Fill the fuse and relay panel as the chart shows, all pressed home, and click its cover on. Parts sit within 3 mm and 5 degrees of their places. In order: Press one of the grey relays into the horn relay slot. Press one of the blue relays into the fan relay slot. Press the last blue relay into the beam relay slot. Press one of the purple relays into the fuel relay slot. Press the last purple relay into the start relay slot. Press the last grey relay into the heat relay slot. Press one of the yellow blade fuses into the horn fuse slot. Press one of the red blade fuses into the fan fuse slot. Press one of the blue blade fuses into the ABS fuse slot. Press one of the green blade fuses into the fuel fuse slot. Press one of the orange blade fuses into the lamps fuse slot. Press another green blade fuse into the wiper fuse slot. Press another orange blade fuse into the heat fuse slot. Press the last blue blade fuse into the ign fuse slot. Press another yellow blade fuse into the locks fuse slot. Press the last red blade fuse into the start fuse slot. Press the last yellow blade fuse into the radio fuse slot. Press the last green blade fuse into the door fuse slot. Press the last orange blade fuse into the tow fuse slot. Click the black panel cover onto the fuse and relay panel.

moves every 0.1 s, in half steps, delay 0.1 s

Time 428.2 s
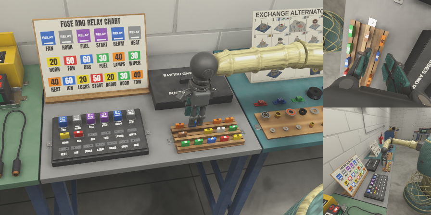C546 R542720447500600500480500598040e661661465

hold
R500514500500500500482
R500528500
R500534500
R501530498
R501522498e502516501
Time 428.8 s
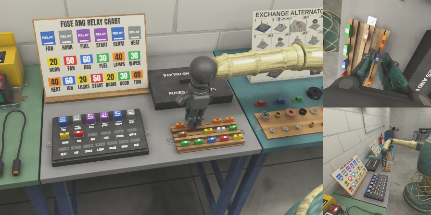C546 R542725447500600499480501598022e661662465

R500514500
hold
hold
R499498497500500500478
hold
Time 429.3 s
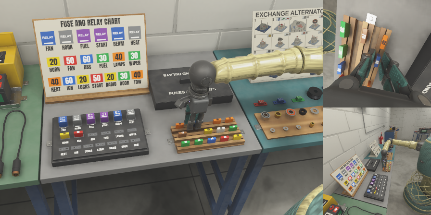C546 R542728447500600500480500598022e661665465

hold
hold
hold
hold
R498472499
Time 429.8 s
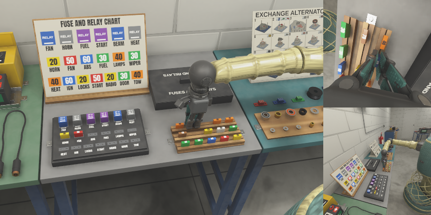C546 R542728447500600499480501598008e661664465

R491444495
R468436483
R440446471e434476507
R408462459e398484510
R391482448e377488507
